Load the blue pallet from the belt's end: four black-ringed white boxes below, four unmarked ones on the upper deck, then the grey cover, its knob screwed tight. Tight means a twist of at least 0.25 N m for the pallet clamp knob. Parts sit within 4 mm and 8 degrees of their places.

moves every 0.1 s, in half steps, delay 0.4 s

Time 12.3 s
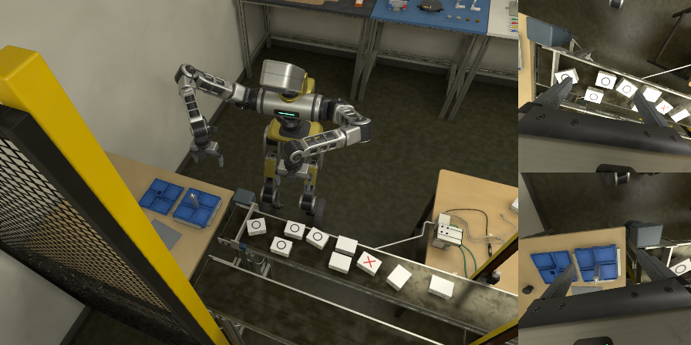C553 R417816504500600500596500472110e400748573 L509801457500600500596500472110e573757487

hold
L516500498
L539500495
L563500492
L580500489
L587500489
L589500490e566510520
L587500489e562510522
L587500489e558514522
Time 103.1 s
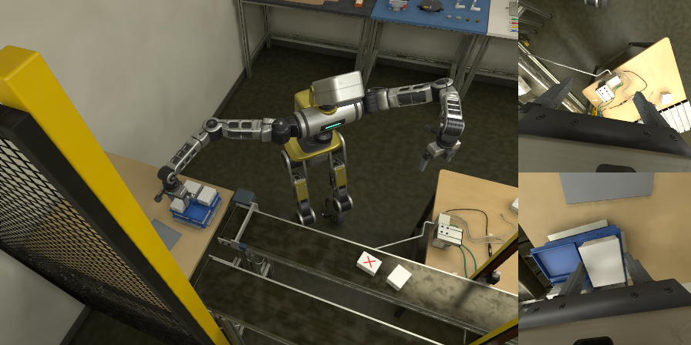C553 R379850475500600500409500541067e425789531 L651801475500600500594500534110e668764542

R525448466
R543464440500498500529
R552484426e498506463
R555496421500498500500
R555504421
R555510421501498498500
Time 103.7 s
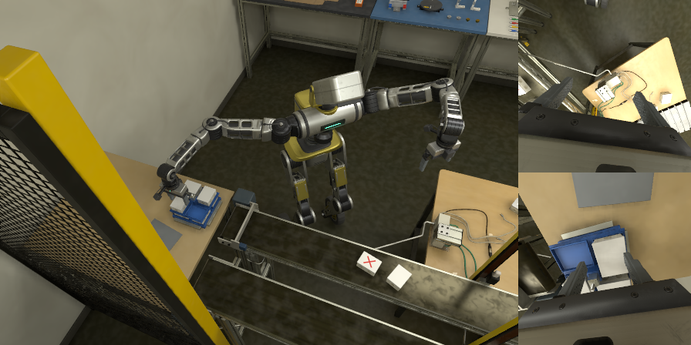C553 R384840468500600500409500540067e425786528 L651801475500600500594500534110e668764542

R555512421
R553512420500498500500
R554514423499496502500
R552518426
R540522440498498499500
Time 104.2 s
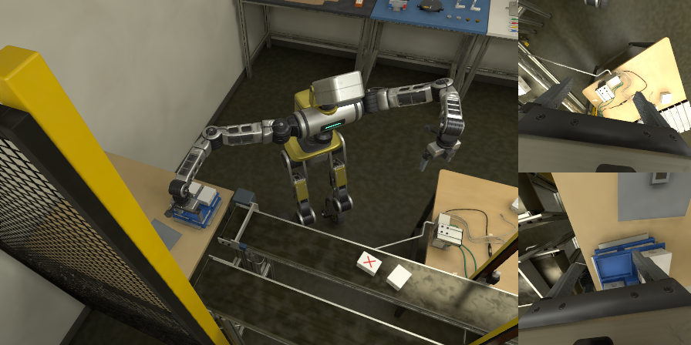C553 R398841449500600501408500539096e425788517 L651801475500600500594500534110e668764542

R529522457
R517512478
hold
R500500500
hold
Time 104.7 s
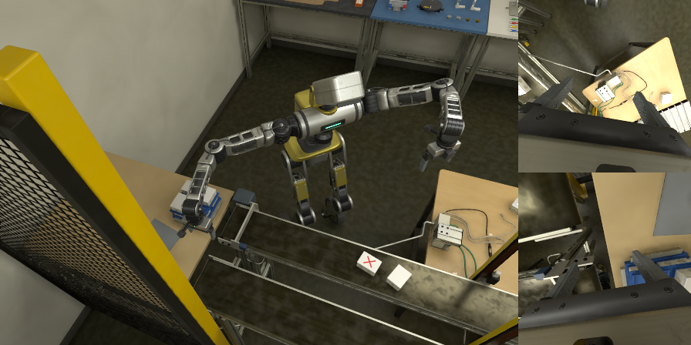C553 R412846429500600500407500537096e429792499 L651801475500600500594500534110e668764542

hold
B500500504
B500500512
B500500522
R501500498 B500500530
L502500501 B500500538
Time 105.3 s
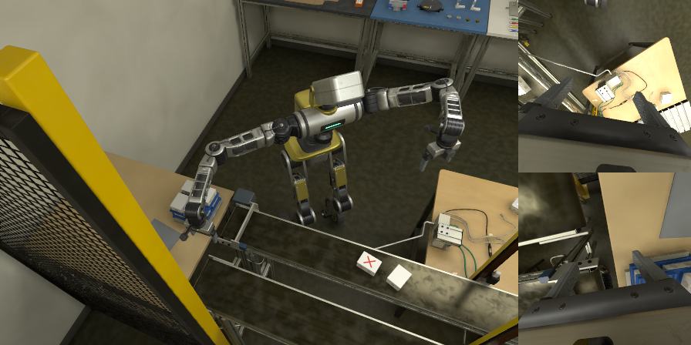C553 R413847428500600500407500537096e430793498 L651801475500600500594500535110e669764543

R501500498 B500500546
B500500553
R503498499 B500500559
B500500564
L501500503 B500500569
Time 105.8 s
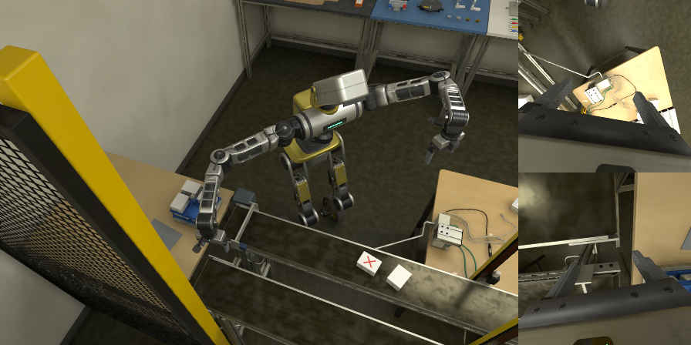C553 R430847411500600500403500525096e438793483 L661801489500600500589500546110e669764558

R501500498 B500500573
B500500577
B500500579
B500500580
B499500580
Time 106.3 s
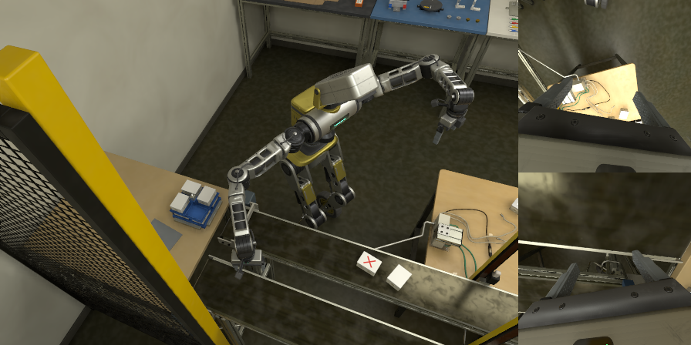C553 R471847387500600500400500499096e460793458 L674801520500600500574500567110e665764590

B499500580
B500500578
B500500575
B500500572
B500500568
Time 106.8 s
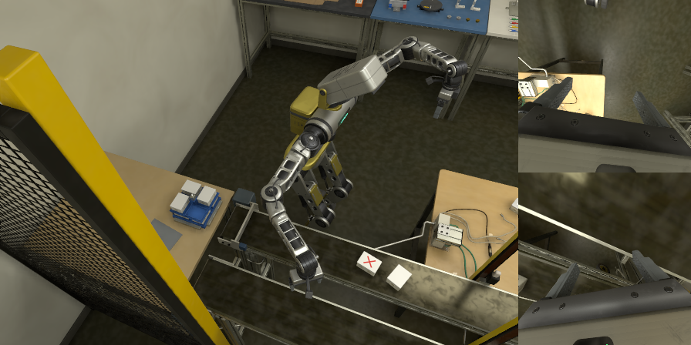C553 R526847372500600500405500469096e494793436 L679801561500600500550500586110e649764624

B500500562
L501500498 B500500556
R497500501 B500500549
B500500542
B500500534
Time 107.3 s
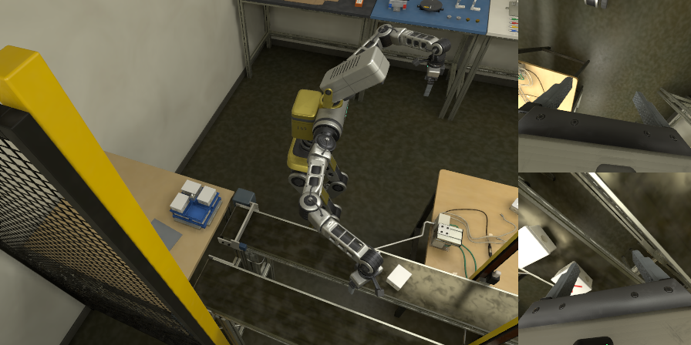C553 R577847373500600500417500445096e529793427 L673801596500600500525500597110e627764649

B500500526
R498502499 L501500498 B500500518
R497500498 L501500496 B500500509
hold
hold
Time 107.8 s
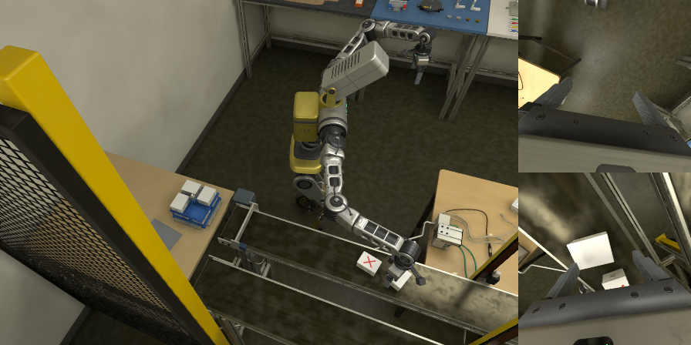C553 R604847380500600500426500433096e548793426 L666801615500600500510500599110e612764660

hold
hold
R503514502
R505530503
R503536502
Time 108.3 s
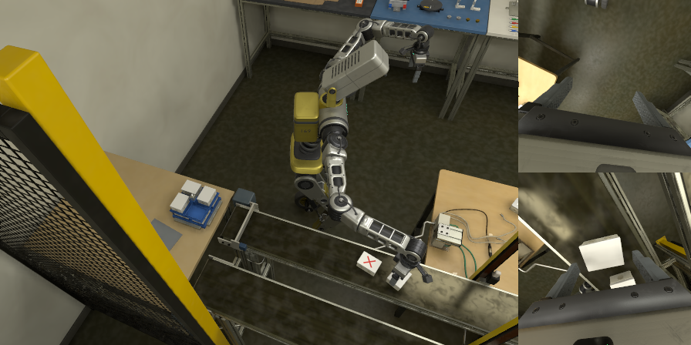C553 R606847380500600500427500431096e550793426 L665801616500600500509500600110e611764661

R502534501
R502526501
R500518500
R500510500
hold
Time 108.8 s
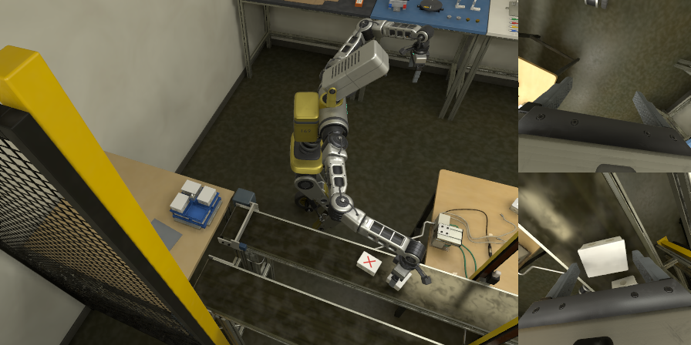C553 R607853381500600500427500431096e550793426 L665801616500600500509500600110e611764661

hold
hold
R500500500500500500474
hold
hold
hold
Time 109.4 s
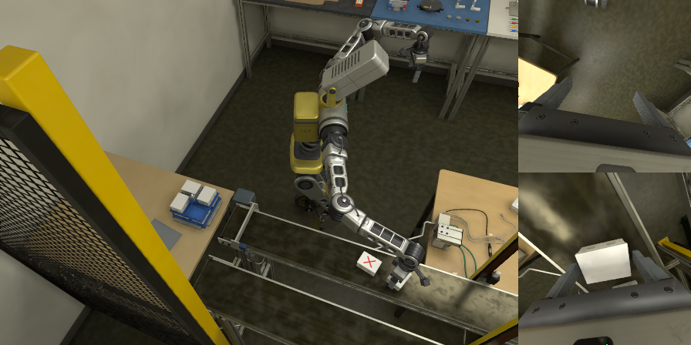C553 R607856381500600500427500431096e551793426 L665801616500600500509500600110e611764661

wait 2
R500470507500502500500
R498440518500506500500
R494428544500514500500
R491432571500524500500
R491442588502528501500
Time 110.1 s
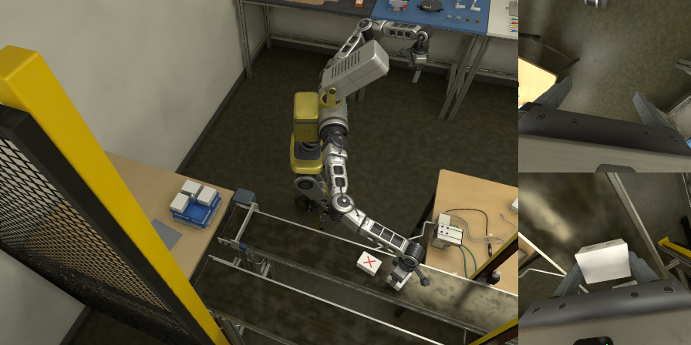C553 R607856381500600500427500431079e551793426 L665801616500600500509500600110e611764661

R491452595502530501500
R492456598502532501500
R490460597503532499500e468498508
R492466584503528499500
R493476565502522501500
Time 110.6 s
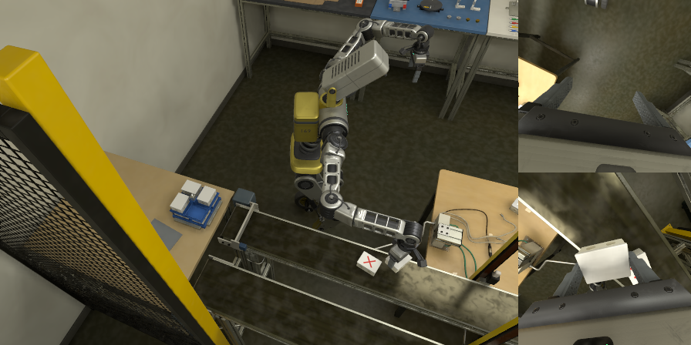C553 R605838398500600499415500447079e538789427 L665801616500600500509500600110e611764661

R494488537502512501500
R499496512
hold
hold
hold
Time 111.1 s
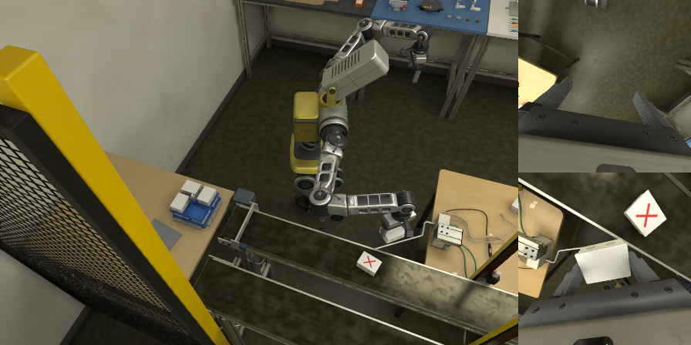C553 R603829420500600499405500469079e532788429 L665801616500600500509500600110e611764661

B495500496
B488500489
B479500481
B470501474
R496498499500502500500 L498498499 B461501467
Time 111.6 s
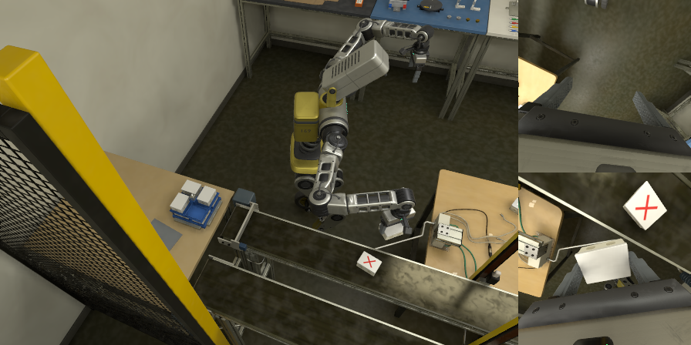C553 R603829420500600500405500470079e531788429 L665801616500600500509500600110e611764661

L498498499 B454502460
B448502455
L498500499 B443503450
R499500502 B439503446
B436503443
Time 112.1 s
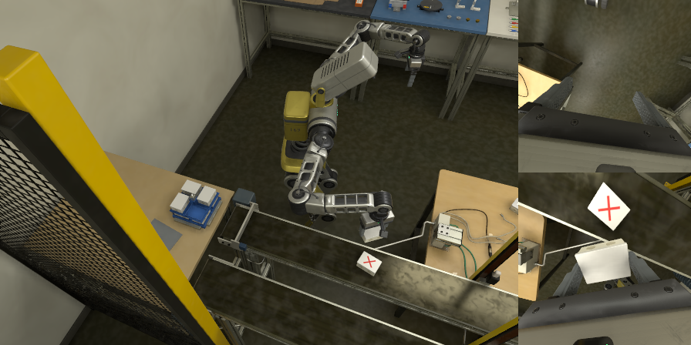C553 R579829418500600500402500478079e509788432 L656801608500600500517500599110e606764657

B434503441
B432504440
R499498502 B432504441
B433504442
B436504443
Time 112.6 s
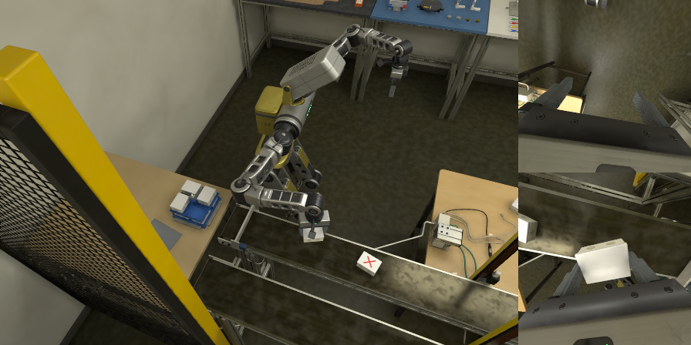C553 R512829421500600500400500500079e441788453 L629801589500600500538500592110e590764647

B439503446
B444502451
B449502456
B456502461
R503500499 B463501467
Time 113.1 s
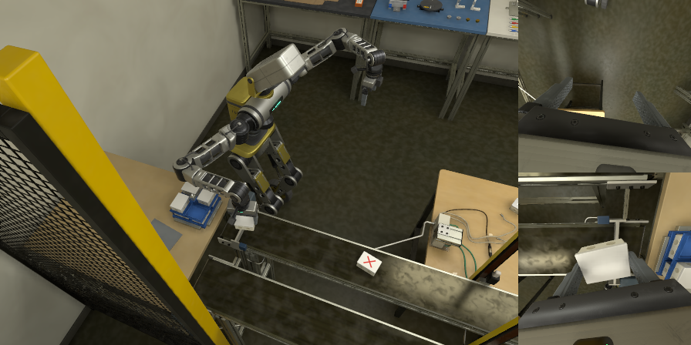C553 R446829440500600500403500523079e385788487 L598801577500600500558500582110e573764643

R504500498 B471501474
B479500481
B488500489
R503500499 L503502502
hold
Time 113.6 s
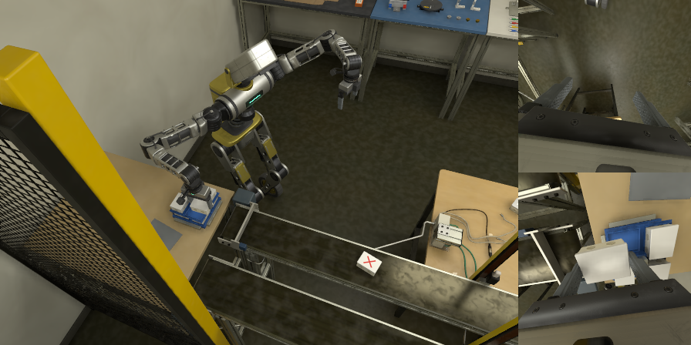C553 R405829461500600500407500537079e354788514 L576801574500600500570500572110e562764642

hold
hold
L498498499
hold
hold
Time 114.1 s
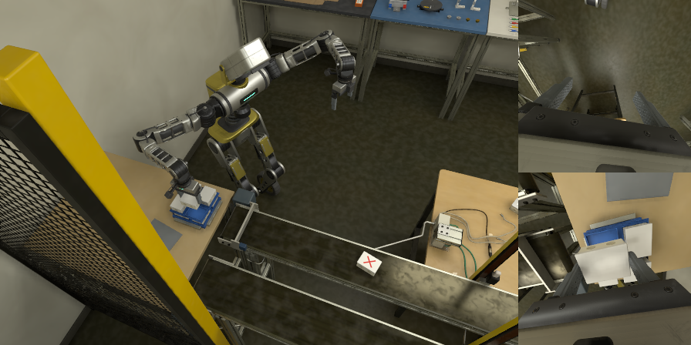C553 R398829465500600500408500540079e351788517 L573801574500600500572500570110e561764643

R499518497500502500500
R500538493500504500500
R499554494
R501562498
R500558500
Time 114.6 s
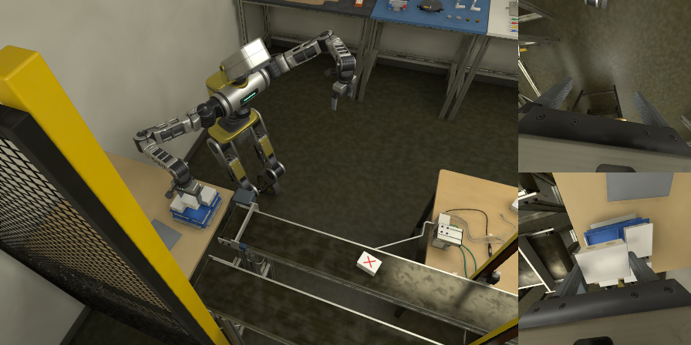C553 R398829465500600500408500540079e351788517 L573801573500600500572500570110e561764642

R500548500
R500534500
R500524500
R500518500
R500512500
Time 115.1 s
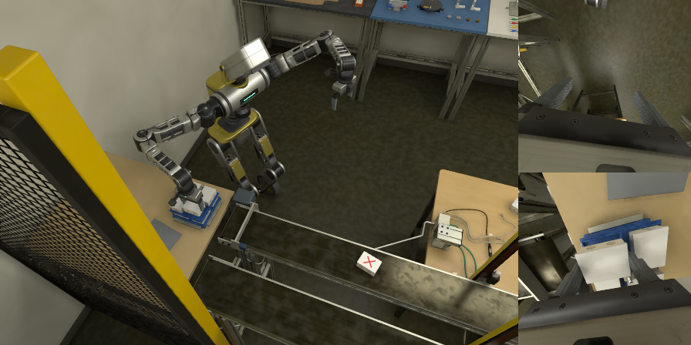C553 R398844464500600500409500541079e350787518 L573801573500600500572500570110e561764642

R500506500
hold
hold
R500502500500500500510
R500502500500500500508
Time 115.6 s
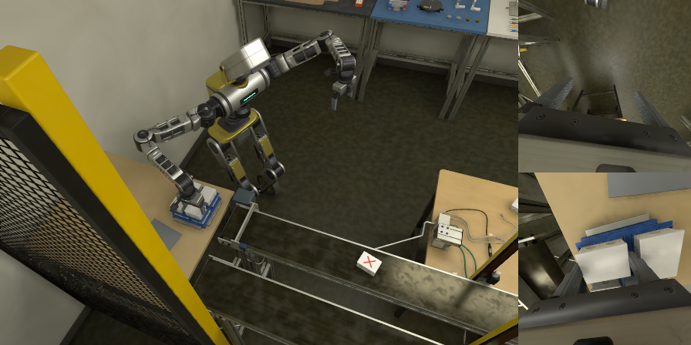C553 R398850464500600500409500541079e351787518 L573801573500600500572500570110e561764642

hold
hold
hold
hold
R498470499
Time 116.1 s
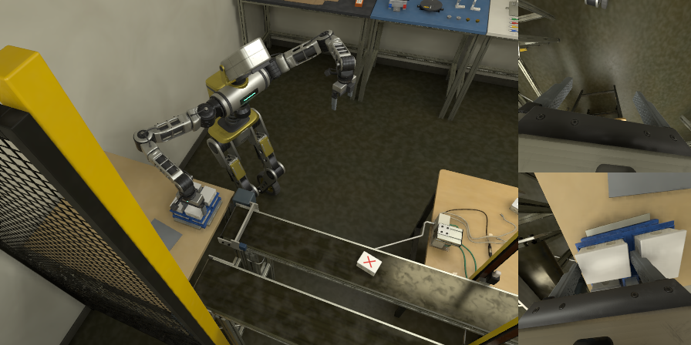C553 R398850464500600500409500541087e351787518 L573801573500600500572500570110e561764642

R491444496500502500500
R462446482500504500500e494504508
R434464465500506500463
R418488457500508500500
R413510454502508501500
R413522454500508500500
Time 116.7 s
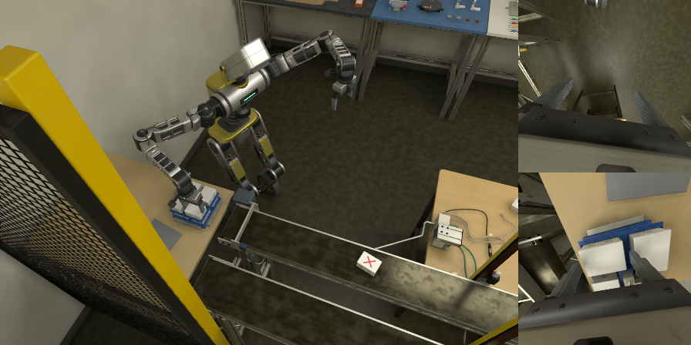C553 R394841462500600500410500543087e350787519 L573801573500600500572500570110e561764642

R415530455499508502500
R416534456499508502500
R418540457499506502500
R420546458499506502500
R427552461499506502500
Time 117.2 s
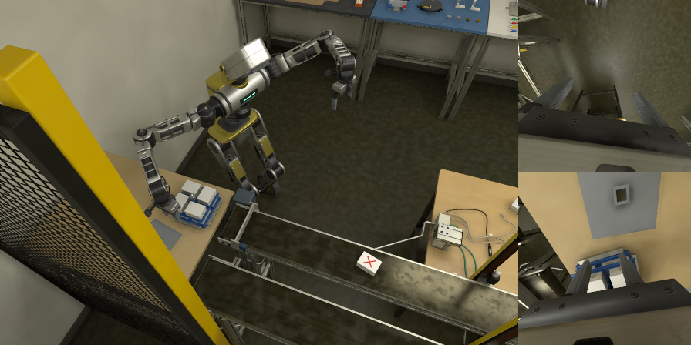C553 R371844450500600501413500550050e350787519 L573801573500600500572500570110e561764642

R448556473499506502500
R471550483
R487530491
R495510497
hold
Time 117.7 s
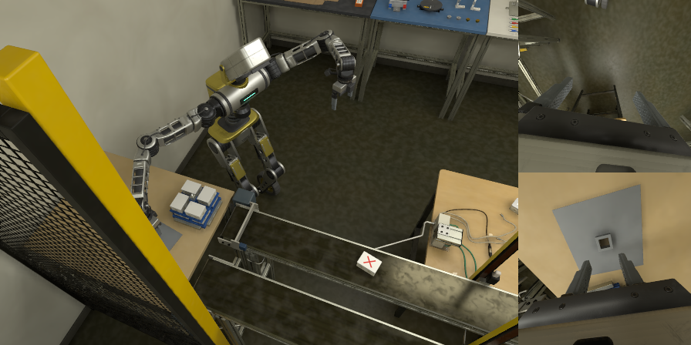C553 R351857440500600501416500555050e356790510 L573801573500600500572500570110e561764642

hold
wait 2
R504514498500498500500
R507528497
R507534497500498500500
R504530498
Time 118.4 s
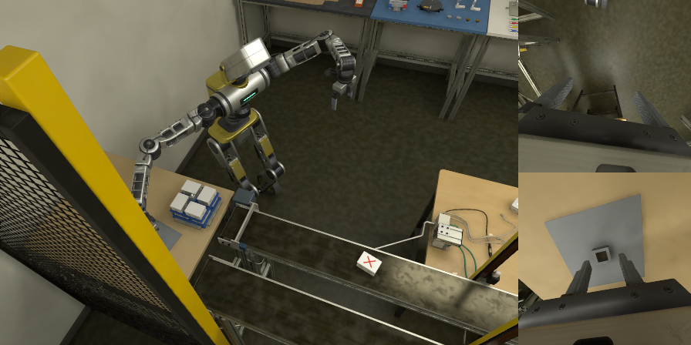C553 R349860438499600500416499555050e357791509 L573801573500600500572500570110e561764642

R501524498
R500516500
R500508500
hold
R500500500500498500500
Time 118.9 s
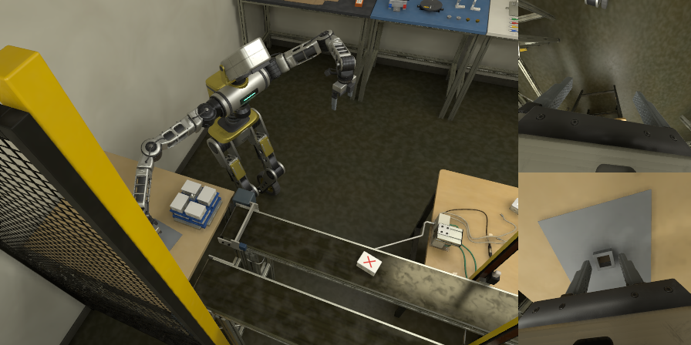C553 R351867438500600500416499554050e359792506 L573801573500600500572500570110e561764642

hold
hold
R500500500500500500474
hold
hold
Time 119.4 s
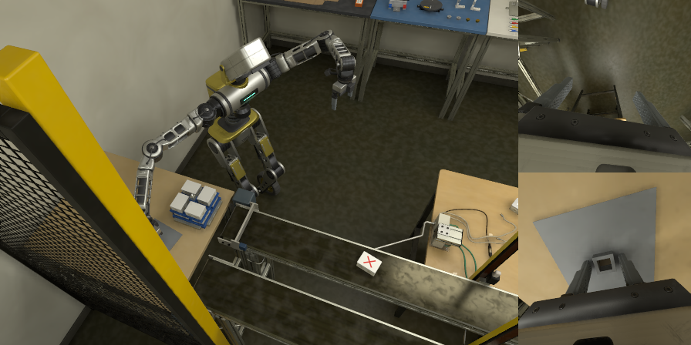C553 R351869438500600500415500553050e359793506 L573801573500600500572500570110e561764642

hold
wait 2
R500468500
R502432501
R502408504e479492520
R507398507
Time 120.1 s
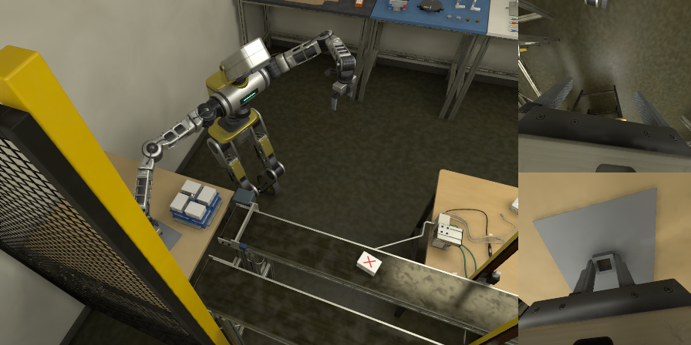C553 R351869438499600500415499553033e359793506 L573801573500600500572500570110e561764642

R525406524501498498500
R546420543501496498500
R560436557500494500500
R572450565500494500500
R576462570501494498500e477496542
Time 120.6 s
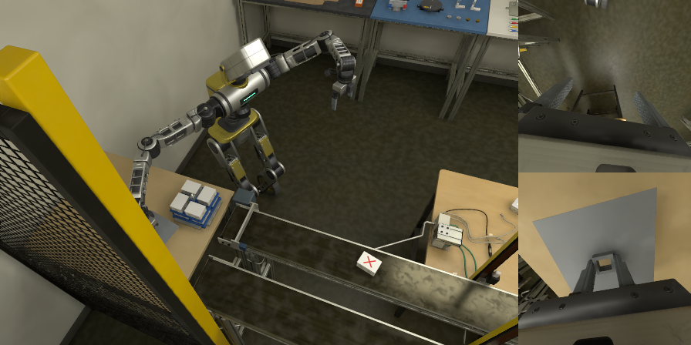C553 R352848439500600500415500553033e355790510 L573801573500600500572500570110e561764642

R579470572502492497500
R579474572502492497500
R581478573503492499500
R581486576503492499500e492500519
R579496572501494498500e495506511
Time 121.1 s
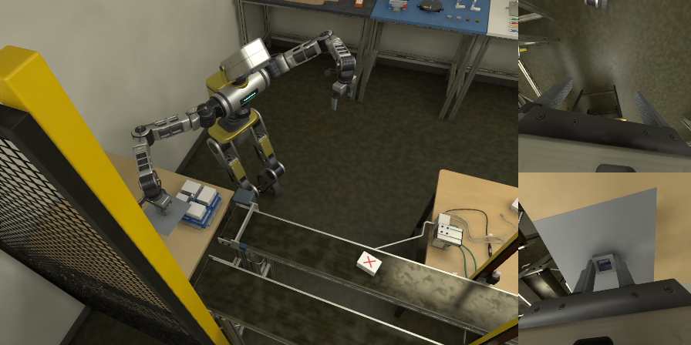C553 R372832458500600499412500547033e346787525 L573801573500600500572500570110e561764642

R560516557501496498500
R542532538504496498500
R523526520
hold
R503500502
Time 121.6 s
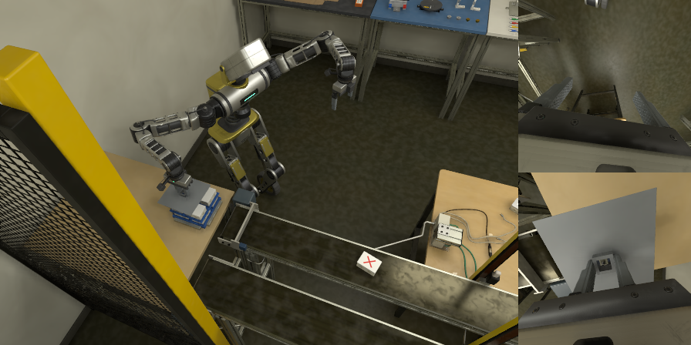C553 R391829475499600499409500542033e345786530 L573801573500600500572500570110e561764642

R502500501
R500502500
R499516502
R499528502
R500528500
R500524500
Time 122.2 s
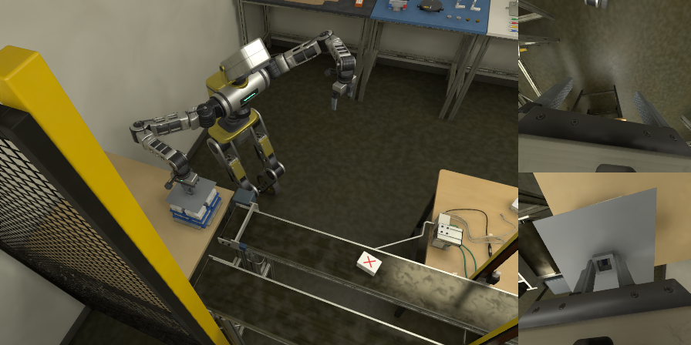C553 R395833479500600500409500541033e344786530 L573801573500600500572500570110e561764642

R500518500
R500516500
R499516502
R500516500
R500514500
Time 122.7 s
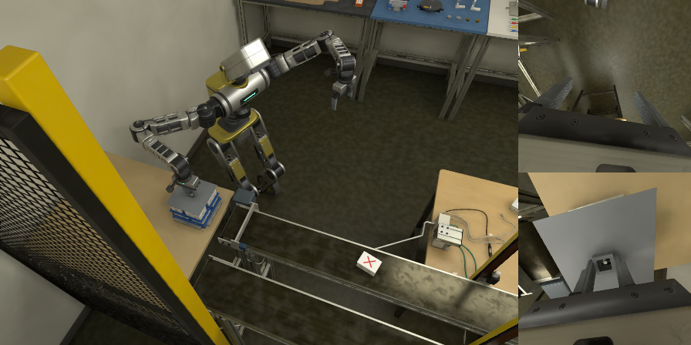C553 R395840479500600501409500541033e344785531 L573801573500600500572500570110e561764642

R500512500
hold
hold
hold
R502502501498500499516
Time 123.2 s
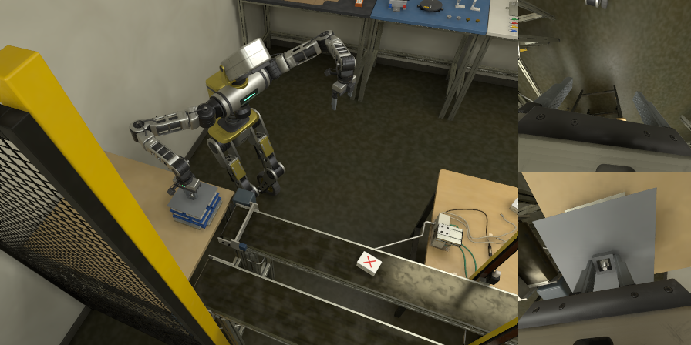C553 R394844479500600501409500541033e344785531 L573801573500600500572500570110e561764642

hold
R500502500501500498500
hold
hold
hold
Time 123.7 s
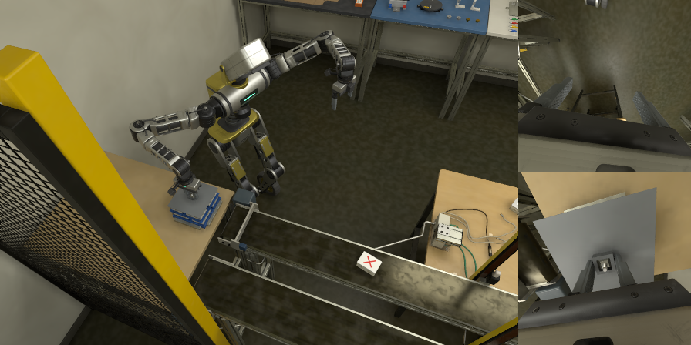C553 R395845479500600500409500541049e344785531 L573801573500600500572500570110e561764642

R497468501500498500500e498506503
R484440502500494500500e494508513
R450446507500484500500
R417466512500472500511
R399490514500466500500
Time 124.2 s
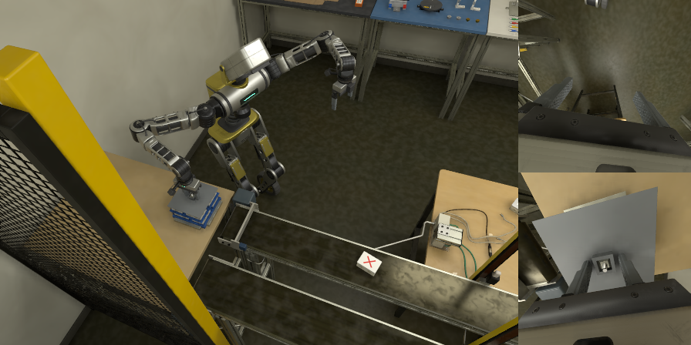C553 R394844479500600500409500541049e344785531 L573801573500600500572500570110e561764642

R393512515500466500500e485506572
R393524515500466500500e490508565
R395526516499464502500e495506554
R396528515499464502500e497508544
R396530515499464502500e498514535
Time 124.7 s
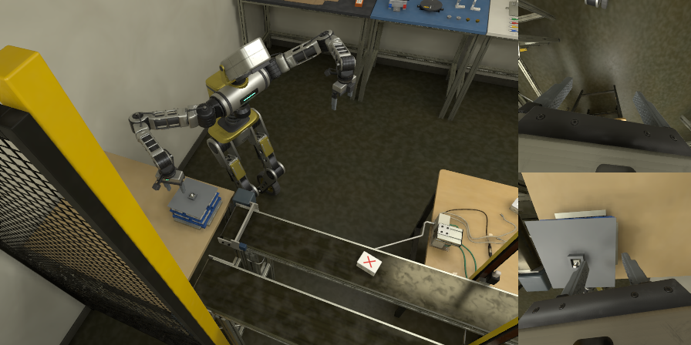C553 R375835482500600500402500520060e341785543 L573801573500600500572500570110e561764642

R396530515500464500500
R395528516500466500500
R396528515499466502500
R396530515499464502500e499518504
R396530515501464503500
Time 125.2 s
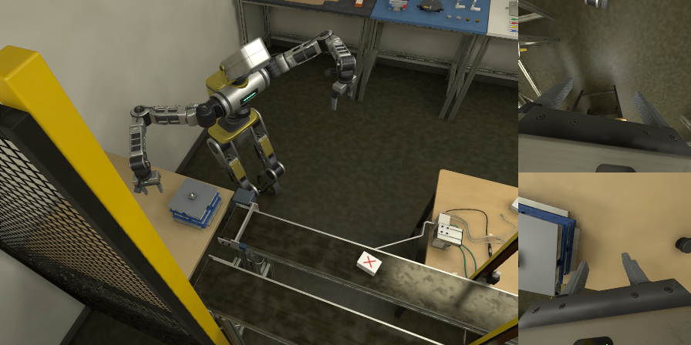C553 R346842486501600500401501487060e339788557 L573801573500600500572500570110e561764642

R396528515501464503500
R397528513499464502500
R399528514499466502500
R413524511499470502500
R432518508499476502500
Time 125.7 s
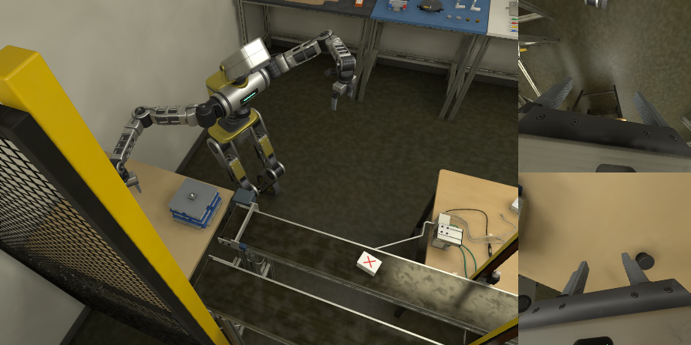C553 R317851490500600500411500455060e339792559 L573801573500600500572500570110e561764642

R463510502502486501500
hold
hold
R500498500499500502500
hold
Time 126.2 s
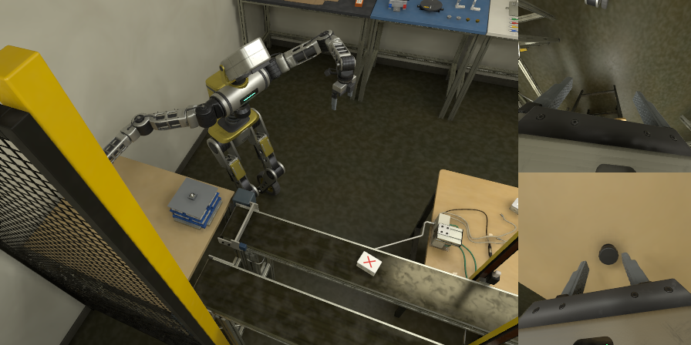C553 R294857494501600500426501433060e339795549 L573801573500600500572500570110e561764642

hold
hold
hold
R501500498
hold
R501502498
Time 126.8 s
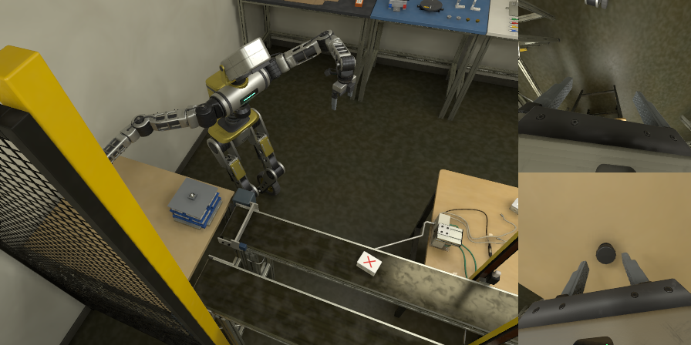C553 R294857493500600500426500432060e339795549 L573801573500600500572500570110e561764642

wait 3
R498512499
R497526498
R495532497
R498530499e502522494
R500524500
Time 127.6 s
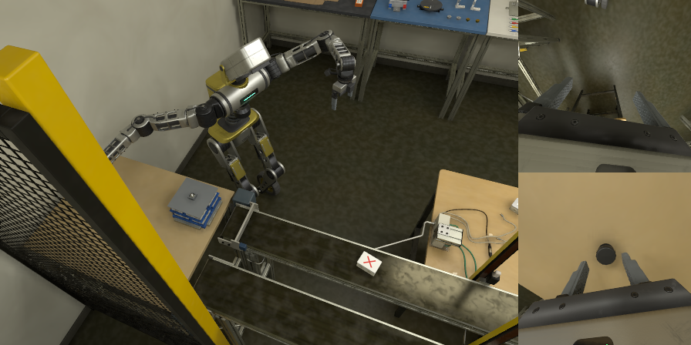C553 R294858493500600500426500432060e339795549 L573801573500600500572500570110e561764642

R500516500
R500508500
hold
hold
hold
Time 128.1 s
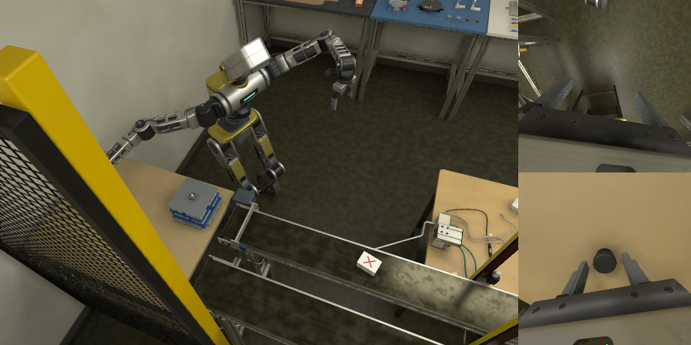C553 R293866493500600500426500432060e340800547 L573801573500600500572500570110e561764642

R500500500500500500470
hold
hold
hold
hold
hold
